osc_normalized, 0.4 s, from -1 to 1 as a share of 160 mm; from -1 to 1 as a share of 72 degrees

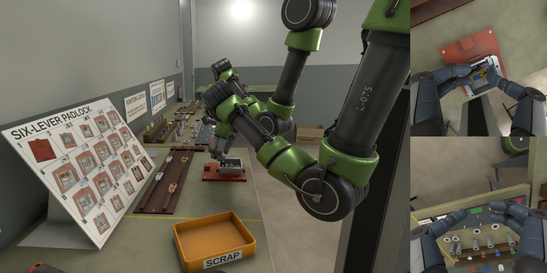R 331 -571 107, 0 0 -100, 17 98 0, 34, tips 0 -26 130, 12 25 131, -12 25 131. L 337 -155 62, 10 -17 -98, -46 -88 10, 24, tips 0 21 130, 12 -20 131, -12 -20 131. Base. Camera 330 602 372, 8 -95 -30, -100 -8 -2

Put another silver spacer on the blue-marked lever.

[0.000, 0.000, 0.000, 0.000, 0.000, 0.000, 0.46, 0.000, 0.000, 0.000, 0.000, 0.000, 0.000, 0.000, 0.000, 0.000, 0.184, -0.071, 0.003, -0.063, -0.308, -0.414, 0.72, 0.000, -0.008, 0.003, 0.000, 0.011, 0.003, 0.000, 0.011, 0.004, 0.000, 0.000, 0.000]
